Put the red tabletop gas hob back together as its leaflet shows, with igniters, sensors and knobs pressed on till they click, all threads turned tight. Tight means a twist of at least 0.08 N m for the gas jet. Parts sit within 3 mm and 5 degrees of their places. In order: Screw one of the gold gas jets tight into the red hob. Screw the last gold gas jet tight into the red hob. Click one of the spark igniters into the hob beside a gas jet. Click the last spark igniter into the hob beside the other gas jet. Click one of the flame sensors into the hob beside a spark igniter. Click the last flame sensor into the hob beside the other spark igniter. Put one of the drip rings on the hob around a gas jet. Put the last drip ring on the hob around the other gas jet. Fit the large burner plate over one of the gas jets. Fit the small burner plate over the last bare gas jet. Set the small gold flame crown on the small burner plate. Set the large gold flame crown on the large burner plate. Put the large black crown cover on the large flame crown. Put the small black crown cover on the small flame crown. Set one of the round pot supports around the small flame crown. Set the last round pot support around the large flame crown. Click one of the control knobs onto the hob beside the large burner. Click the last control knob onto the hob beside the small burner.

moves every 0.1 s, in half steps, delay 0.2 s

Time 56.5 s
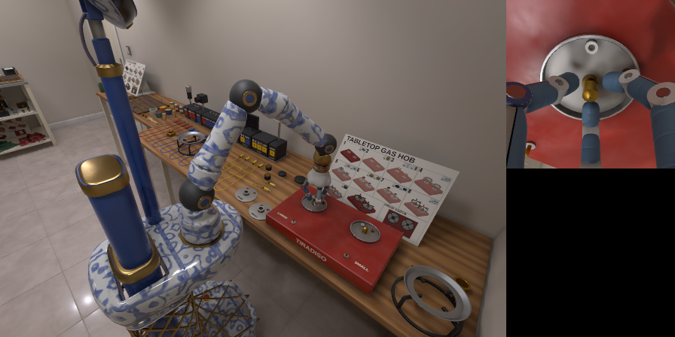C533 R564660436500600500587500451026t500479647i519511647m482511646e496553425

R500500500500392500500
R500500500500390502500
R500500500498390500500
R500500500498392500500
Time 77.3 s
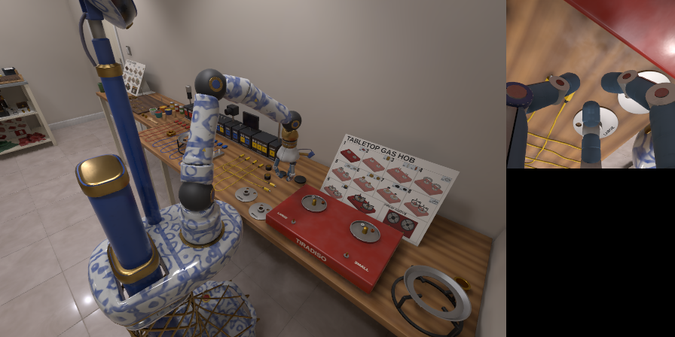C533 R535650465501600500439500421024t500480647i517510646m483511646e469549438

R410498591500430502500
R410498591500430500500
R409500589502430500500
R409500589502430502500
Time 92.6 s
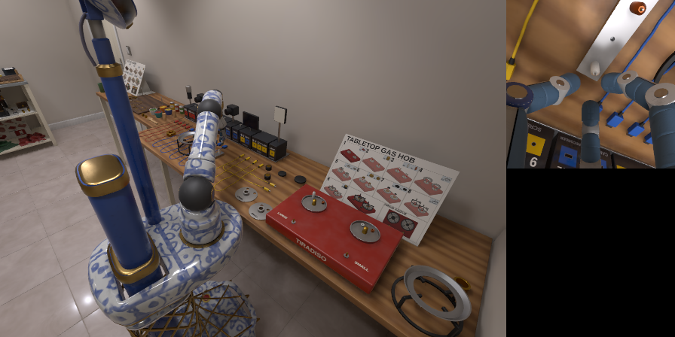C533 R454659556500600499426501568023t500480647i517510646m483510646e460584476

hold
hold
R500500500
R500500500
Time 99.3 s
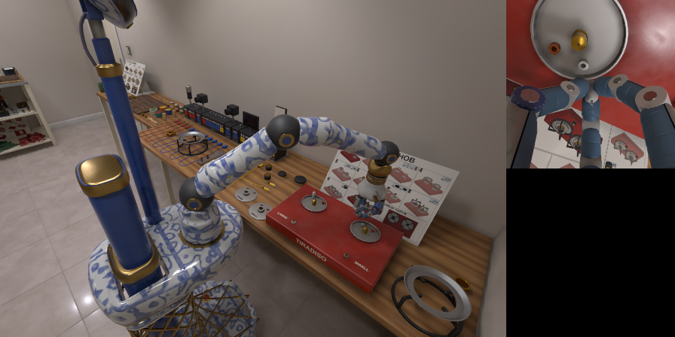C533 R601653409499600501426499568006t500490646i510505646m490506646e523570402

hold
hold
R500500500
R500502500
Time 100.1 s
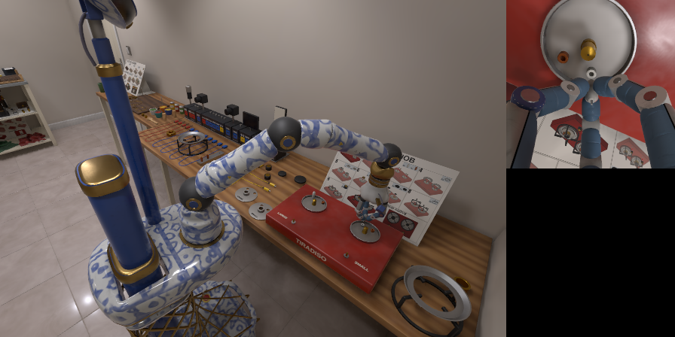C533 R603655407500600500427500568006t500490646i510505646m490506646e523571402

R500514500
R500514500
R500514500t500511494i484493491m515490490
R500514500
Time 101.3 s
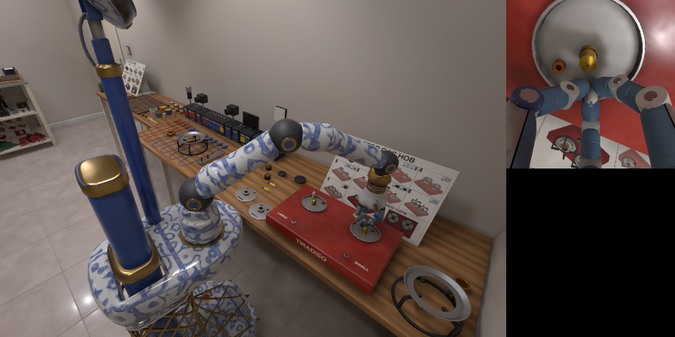C533 R603660407500600500427500568006t500490645i510505645m490506645e525573403

hold
R500498500t500506497i492496496m508495496
R500500500t500501500i499500500m501500500
Rt500499500i501500500m499500500
Rt500498500i501501500m499501500
Rt500498499i501501499m498501499
Rt500497499i502501499m498501499
Rt500497500i504502500m496502500
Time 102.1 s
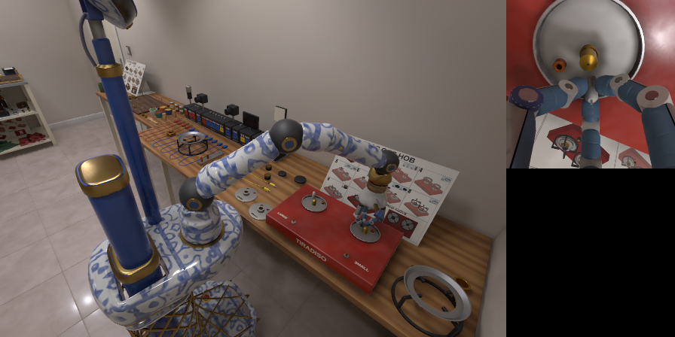C533 R603660407500600500427500568010t500488646i512506646m488507646e525573403

Rt500497500i503502500m498501500
R500496500t500496501i503502501m497502501
R500480500t500496501
R496462503i502501501
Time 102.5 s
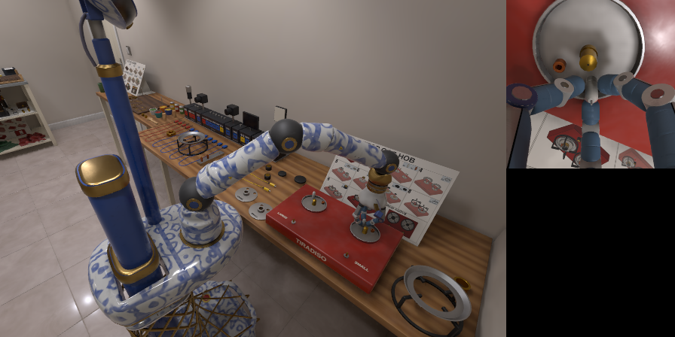C533 R603660407500600500427500568017t500484646i515508646m485509646e525573403

R482450513m499501500
R463450527500504500500
R438460547500512500500m499500500
R416476564502520502500
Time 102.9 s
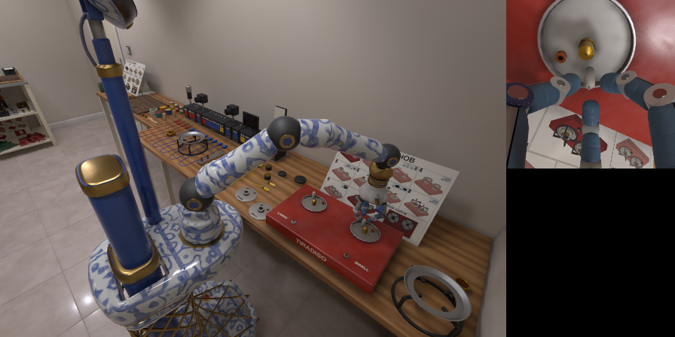C533 R601653408500600500427500568022t500481646i517509647m484510646e522570403

R401488574502524502500
R398494577500526502500
R398496577500528502500
R400498576500528502500
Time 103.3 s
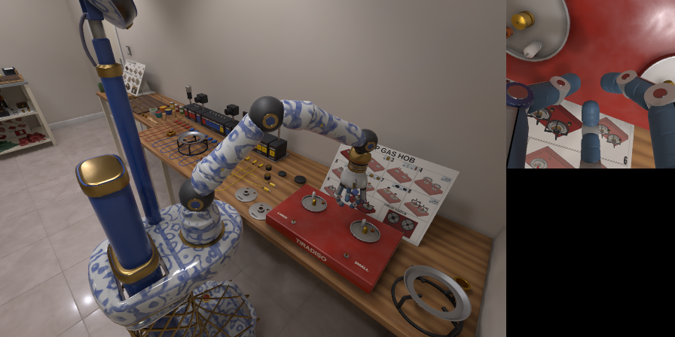C533 R585648420501600500436500577023t500481647i517509647m483510646e509557408

R398500577500528502500
R398500577500528502500
R398500577502528502500
R398500579502528502500
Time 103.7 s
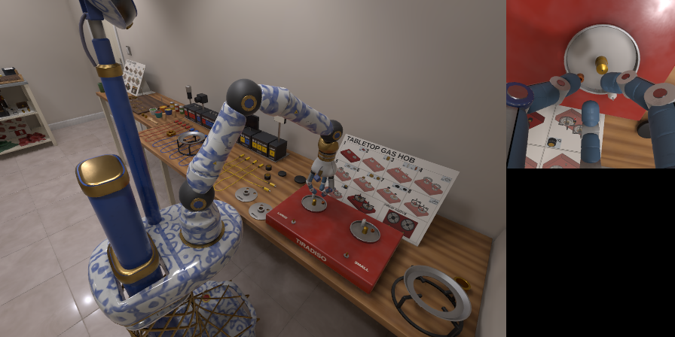C533 R564647436501600500452501588023t500481647i517510647m483510646e494548412

R398500579501528504500
R398500577501528504500
R398502577502528502500
R396500577502528502500
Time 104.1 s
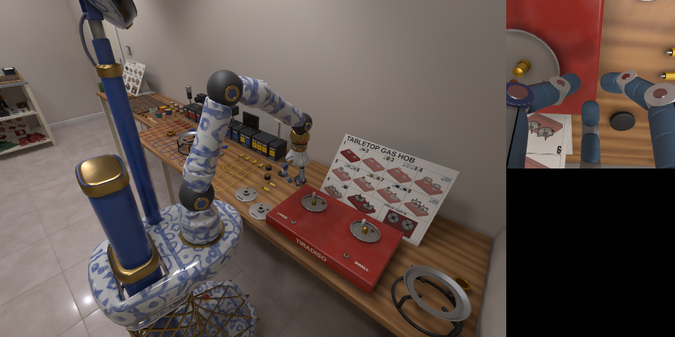C533 R545647450501600500469501595023t500481647i517510647m483510646e481544415

R398500579501528504500
R398500579501528504500
R398500579502526502500
R398500577502526502500
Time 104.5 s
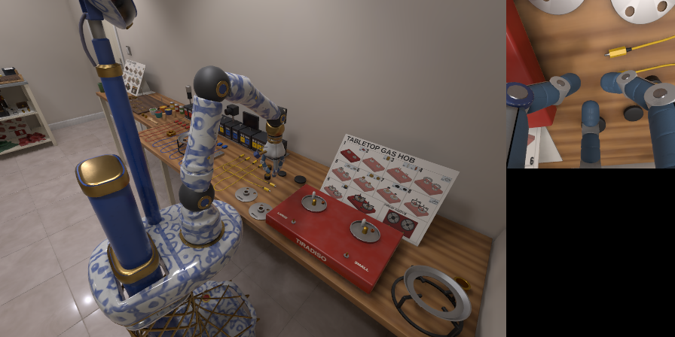C533 R521647468501600500492500600023t500481647i517510647m483510646e473542416

R398500577500528502500
R398500579500528502500
R398500579502528502500
R398498577502528502500
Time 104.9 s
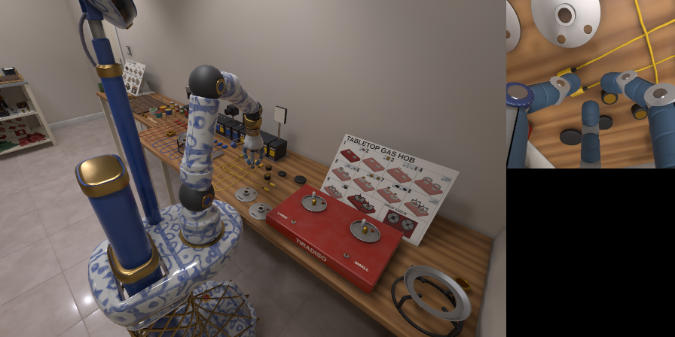C533 R499647484501600499512501599023t500481647i517510647m483510646e470543420

R398498577502528502500
R398500579502528502500
R398500579502528502500
R398502577502526502500
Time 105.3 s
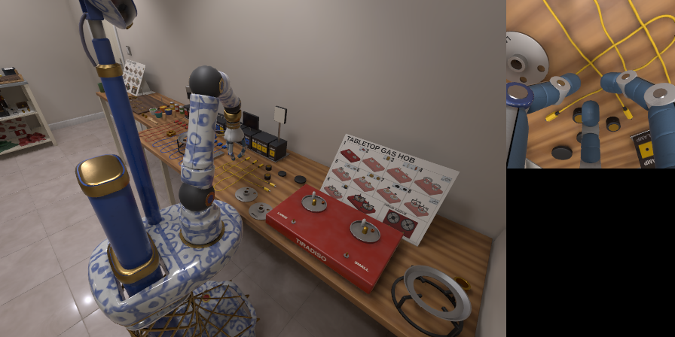C533 R478647500501600499532500595023t500481647i517510647m483510646e468545429

R398506577502526502500
R400512576502528502500
R401520574502528502500e459542570
R407530571502528502500e455548569
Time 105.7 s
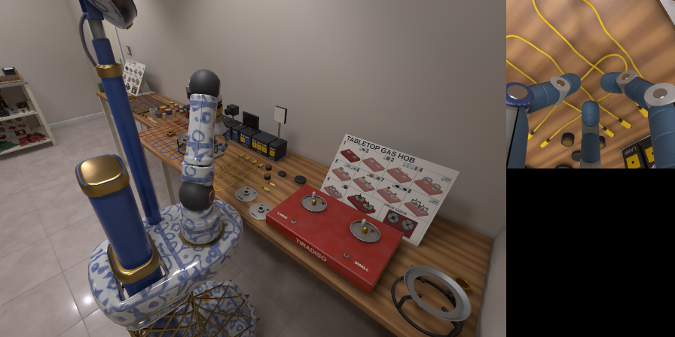C533 R456648516501600499550500587023t500481647i517510647m483510646e464550442

R422542561502528502500e458550562
R440550547502526502500
R464548529502520502500
R484542514502512502500
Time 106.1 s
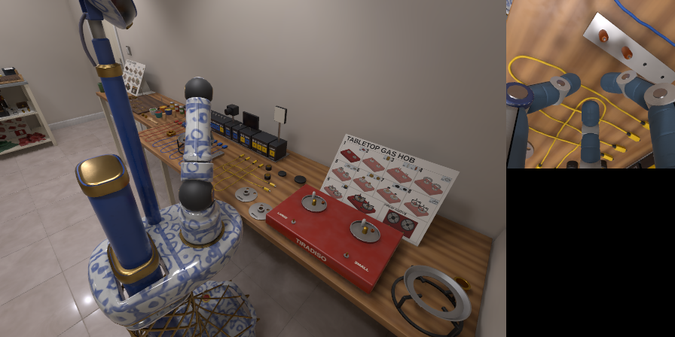C533 R437654530501600499566500575023t500481647i517510647m483510646e455560457

R497528506502506502500
R498516502
hold
hold
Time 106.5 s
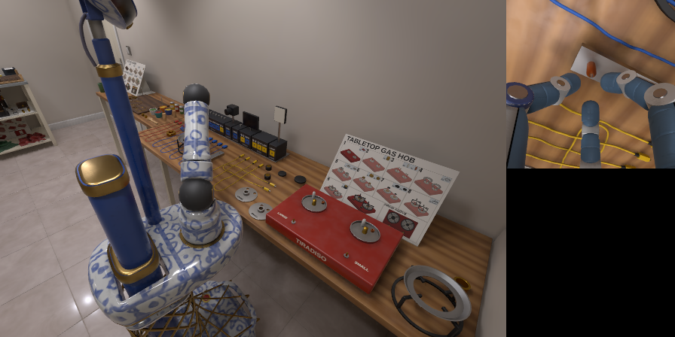C533 R432662534500600499574500567023t500481647i517510647m483510646e452566463

hold
hold
hold
R502520498
R504540497
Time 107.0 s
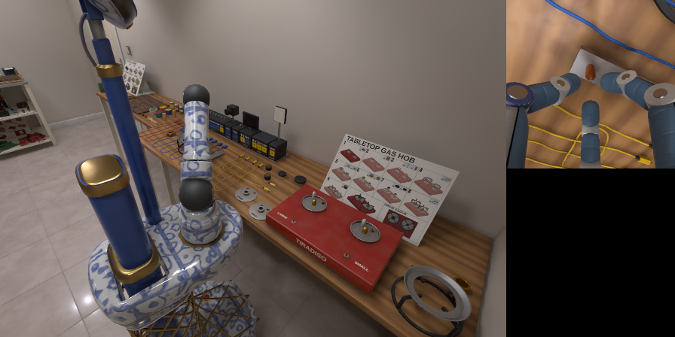C533 R431663534500600500574500567023t500481647i517510647m483510646e452566463

R502542500
R500532500
R500524498
R500518500
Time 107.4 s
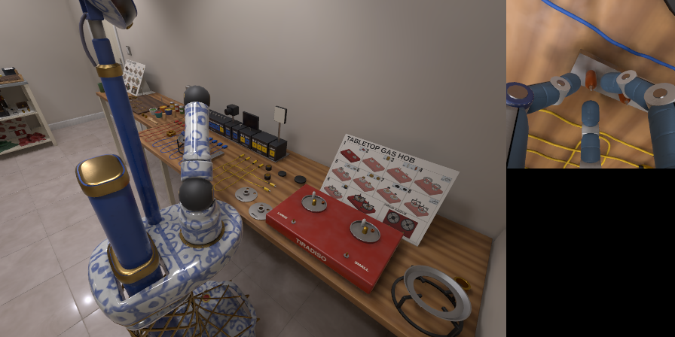C533 R432669534500600500574500567023t500481647i517510647m483510646e452568465

hold
R500502500
hold
hold
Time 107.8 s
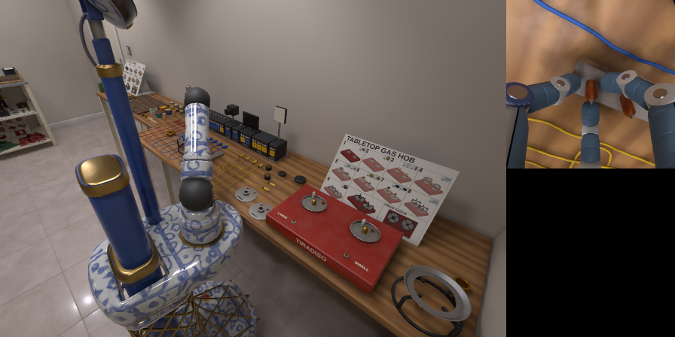C533 R432673534500600500574500567023t500481647i517510647m483510646e451570466

Rt500503500i497499500m502499500
Rt500505500i495498500m504498500
Rt500505500i495497500
Rt500505500i495497500m504498500
Rt500505500i495497500m504498500
Rt500505500i495497500m504498500
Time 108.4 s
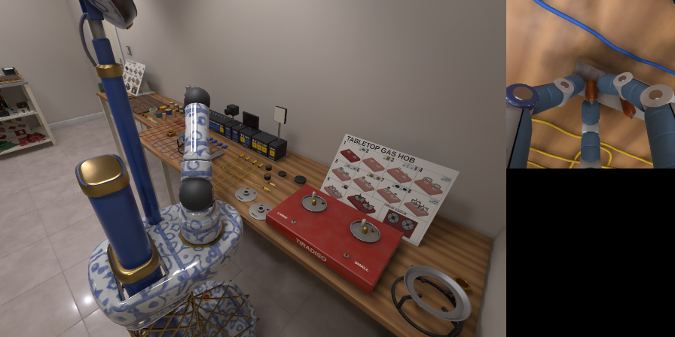C533 R432673534500600500574500567015t500485647i513508647m486508646e451570466

Rt500501500i499499499m504498500
Rt500503498i495497497m503498498
Rt500508495i489493493m509495494
Rt500510495i486492492m511493493
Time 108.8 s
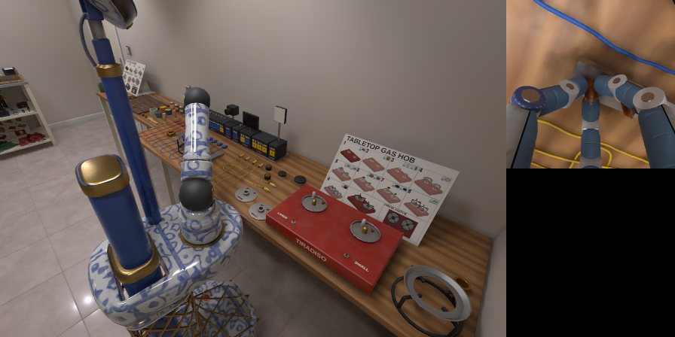C533 R432673534500600500574500567009t500488647i511506648m488507647e451570466

Ri487493493
hold
Ri488493493m511494494
hold
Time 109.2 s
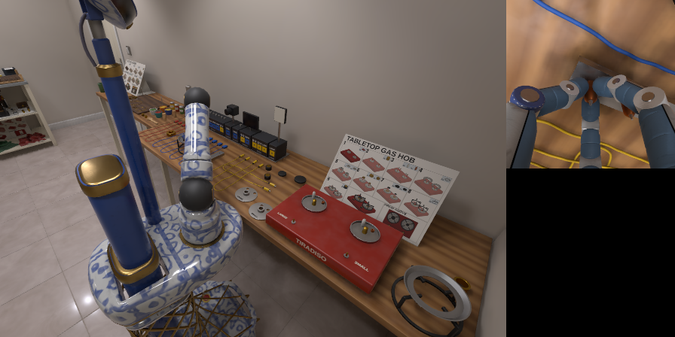C533 R432673534500600500574500567007t500489646i509506647m489506646e451570466

hold
R502480500
R502458498
R505434495
R513420490
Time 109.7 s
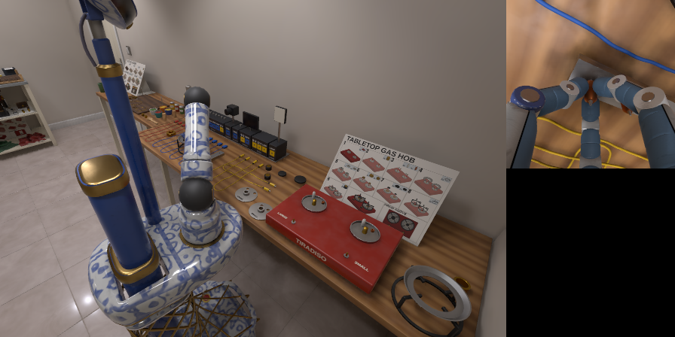C533 R432671534500600500574500567007t500489646i509506647m489506646e452569465

R529410478t500509495
R549408461t500511494i486492491m513493492
R573420445t500512494i484491490m515492491
R588438433i484490489m515491490
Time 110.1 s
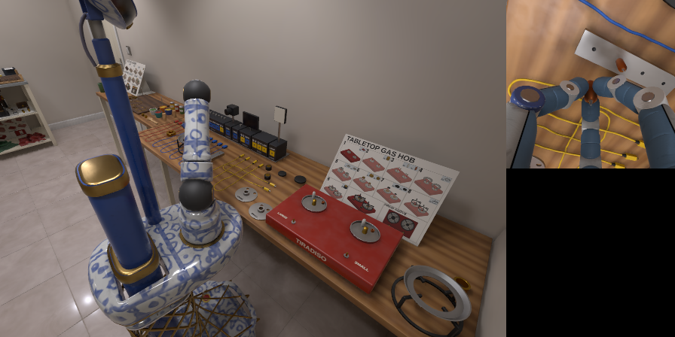C533 R436654531500600501574500567007t500489646i509506647m489506646e454562458

R597460426498500498500t500512494
R602476423
R604488421
R606494421
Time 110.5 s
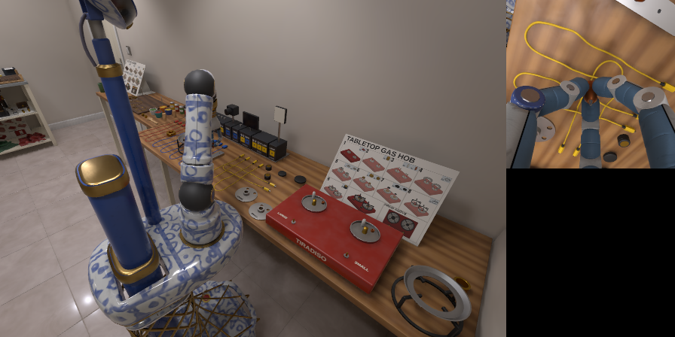C533 R454642517500600501574500567006t500489646i509505646m489506646e460550443

R606498421
R606500421
R606502421
R606502421
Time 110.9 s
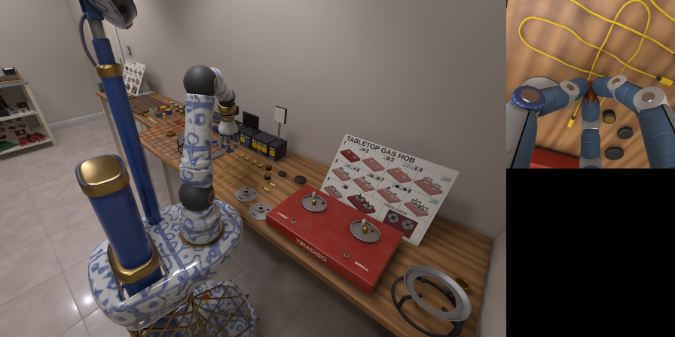C533 R476641501499600501574500568006t500489646i509505646m490506646e464544428

R606500421
R604500421
R604500419498500498500
R606500419
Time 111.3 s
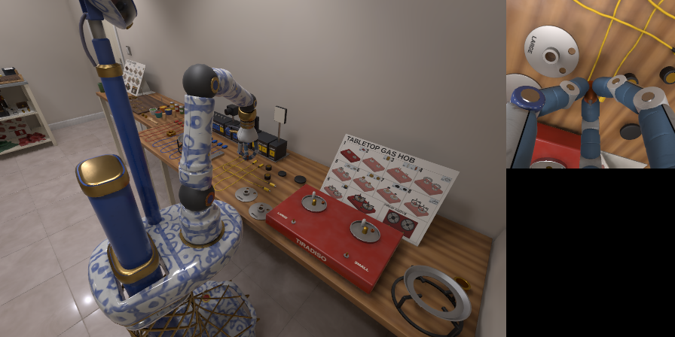C533 R498641485499600501574500568006t500489646i509505646m490506646e466542419

R606500421
R606502421
R604502421
R604500421
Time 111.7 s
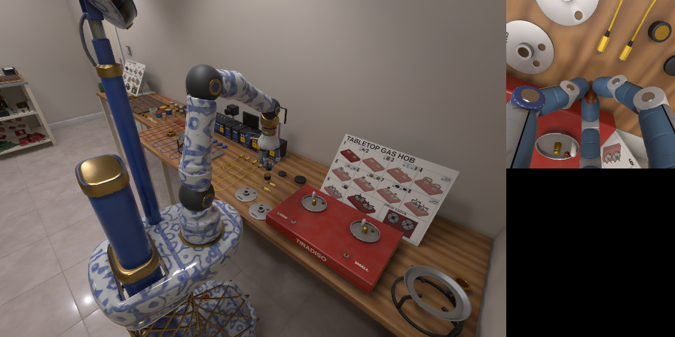C533 R520641468499600501574500568006t500489646i509505646m490506646e469541415

R604498421
R604500421
R604500421
R604500421
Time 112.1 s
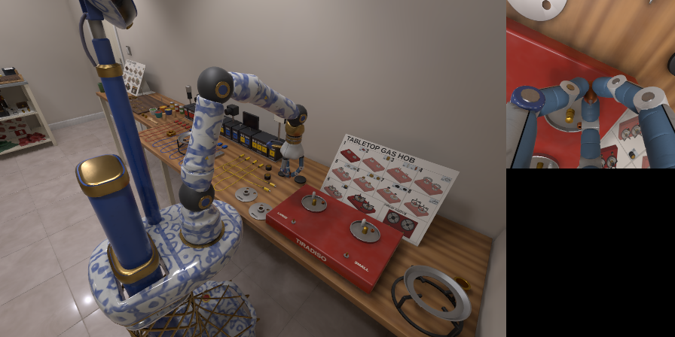C533 R541641452499600501574501568006t500489646i509505646m490506646e476543416

R604500421497500496500
R604500421
R604500421
R604502423
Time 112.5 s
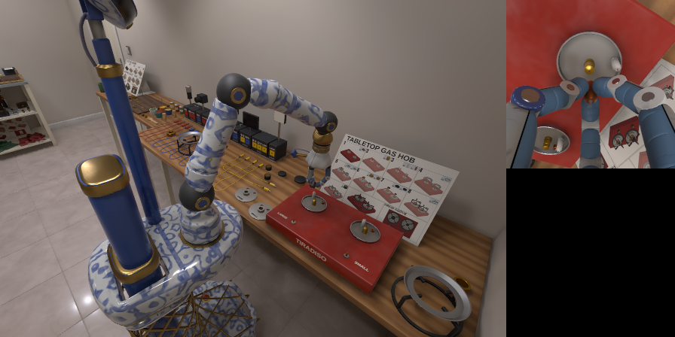C533 R563641435499600500574501568006t500489646i509505646m490506646e488547417

R604504421
R602506423
R602514423
R599522428
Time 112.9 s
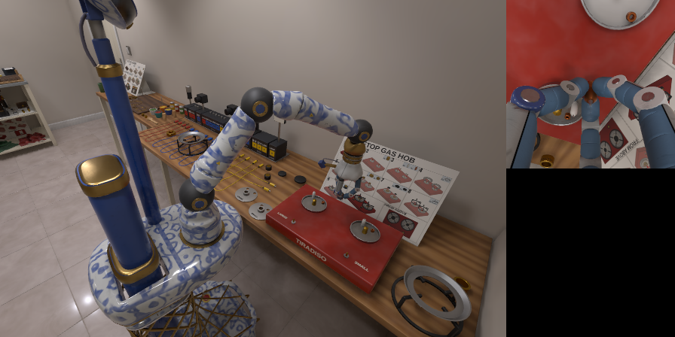C533 R585641419499600500574501568006t500489646i509505646m490506646e505555415

R586532436
R570538448
R546540467
R526538484
